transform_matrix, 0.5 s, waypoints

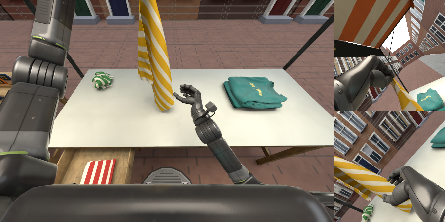R 443 -57 1082, 61 79 -6, 79 -61 0, 41, tips 15 19 124, 21 75 126, 4 75 125, -12 75 121, -28 77 109. L 568 70 1411, 8 -86 -50, -5 50 -86, 0, tips 11 -42 124, 21 -46 124, 2 -49 127, -13 -47 122, -27 -49 109. Base. Head 0 54. Camera 67 1 1445, 58 0 -81, 0 -100 0
right matrix: 0.037 0.792 0.610 0.443 0.041 -0.611 0.791 -0.057 0.998 -0.004 -0.055 1.082; gripper: 0.041; thumb: 0.015 0.019 0.124; index: 0.021 0.075 0.126; middle: 0.004 0.075 0.125; ring: -0.012 0.075 0.121; little: -0.028 0.077 0.109
left matrix: -0.995 -0.051 0.082 0.568 -0.097 0.501 -0.860 0.070 0.003 -0.864 -0.504 1.411; gripper: 0.000; thumb: 0.011 -0.042 0.124; index: 0.021 -0.046 0.124; middle: 0.002 -0.049 0.127; ring: -0.013 -0.047 0.122; little: -0.027 -0.049 0.109
base: 0.000 0.000 0.000
head: 0.001 0.942

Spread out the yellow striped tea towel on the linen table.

right matrix: 0.041 0.792 0.610 0.442 0.041 -0.611 0.791 -0.056 0.998 -0.007 -0.057 1.082; ring: -0.013 0.074 0.122; little: -0.027 0.077 0.109
left matrix: -0.995 -0.051 0.081 0.567 -0.096 0.501 -0.860 0.071 0.003 -0.864 -0.504 1.411; thumb: 0.019 -0.072 0.109; index: 0.019 -0.031 0.117; middle: 0.005 -0.037 0.120; little: -0.028 -0.049 0.109
base: 0.000 0.000 0.001
head: -0.001 0.941
